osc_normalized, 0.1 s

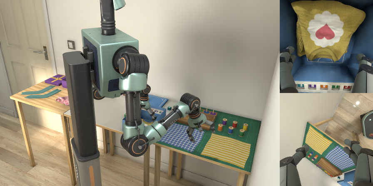R 434 -269 1049, 42 0 -91, -85 34 -40, 92, tips 0 -55 146, 12 54 147, -12 54 147. L 365 272 862, 0 0 -100, -61 80 0, 126, tips 0 88 137, 12 -87 138, -12 -87 139. Base. Camera -313 -1114 1819, 38 81 -44, 91 -42 0

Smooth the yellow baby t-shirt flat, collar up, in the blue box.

[0.000, 0.000, 0.000, 0.000, 0.000, 0.000, -0.46, 0.000, 0.000, 0.000, 0.000, 0.000, 0.000, 0.000, 0.000, 0.000, -0.001, -0.001, -0.043, 0.000, 0.000, 0.000, -1.00, 0.000, 0.000, 0.000, 0.000, 0.000, 0.000, 0.000, 0.000, 0.000, 0.000, 0.000, 0.000]
